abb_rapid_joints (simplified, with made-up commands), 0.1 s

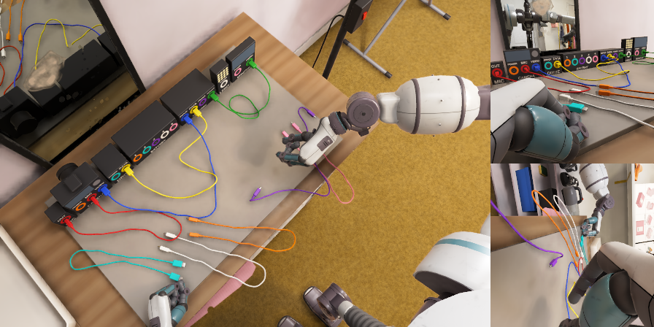R joints 48 82 -48 125 119 -28 -119, 556 -262 111, 69 27 -67, -34 94 3, 13, tips 21 34 154, 23 82 155, 9 55 93. L joints 2 14 19 126 65 -64 -14, 484 238 -6, 14 -56 -82, -94 18 -29, 0, tips 46 -80 125, 29 -55 79, 8 -50 80. Torso joints 481. Base. Camera 374 84 1095, 22 -22 -95, -70 -71 0
T_ROB_R: MoveAbsJ [47.7,82.4,-48.2,124.6,119.4,-28.1,-118.6], v10, fine, tool0;
T_ROB_R: g_MoveTo 13.4;
T_ROB_R: Set_thumb [21.4,34.4,153.6];
T_ROB_R: Set_index [23.3,81.5,154.8];
T_ROB_R: Set_middle [8.8,54.8,92.9];
T_ROB_L: MoveAbsJ [1.8,14.3,18.5,125.8,64.6,-64.3,-14.5], v10, fine, tool0;
T_ROB_L: g_MoveTo 0.0;
T_ROB_L: Set_thumb [46.4,-80.5,125.4];
T_ROB_L: Set_index [28.7,-55.4,78.8];
T_ROB_L: Set_middle [8.0,-49.7,79.7];
Set_torso [481.2];
Set_base [0.0,0.0,0.0];

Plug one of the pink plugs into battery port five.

T_ROB_R: MoveAbsJ [46.6,84.6,-51.0,124.8,108.1,-15.5,-104.2], v300, fine, tool0;
T_ROB_R: Set_thumb [22.1,34.3,152.7];
T_ROB_R: Set_index [23.1,81.3,154.3];
T_ROB_R: Set_middle [8.8,54.8,93.0];
T_ROB_L: MoveAbsJ [1.8,13.9,18.4,124.4,65.3,-63.9,-15.2], v80, fine, tool0;
T_ROB_L: Set_thumb [43.2,-79.8,126.4];
T_ROB_L: Set_index [28.8,-54.9,79.5];
T_ROB_L: Set_middle [8.5,-48.8,82.6];
